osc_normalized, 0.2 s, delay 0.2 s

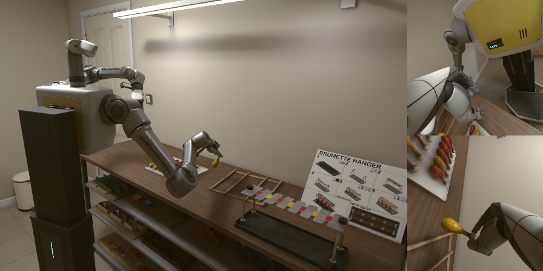R 567 -502 166, 50 -55 -67, 81 57 13, 7, tips 16 34 134, 17 65 136, 7 49 68, -11 47 60. L 373 -67 388, 0 0 -100, 79 61 0, 35, tips 14 -25 134, 25 -77 136, 7 -76 135, -11 -44 71. Base. Camera -832 -964 691, 89 36 -27, 38 -92 2

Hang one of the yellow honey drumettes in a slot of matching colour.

[-0.168, -0.264, 0.004, -0.062, -0.024, -0.353, 1.00, 0.000, 0.000, 0.000, 0.000, 0.000, 0.000, 0.000, 0.000, 0.000, 0.000, 0.000, 0.000, 0.000, 0.000, 0.000, 0.000, 0.000, 0.000, 0.33, 0.000, 0.000, 0.000, 0.000, 0.000, 0.000, 0.000, 0.000, 0.000, 0.000, 0.000, 0.000, 0.000, 0.000, 0.000]
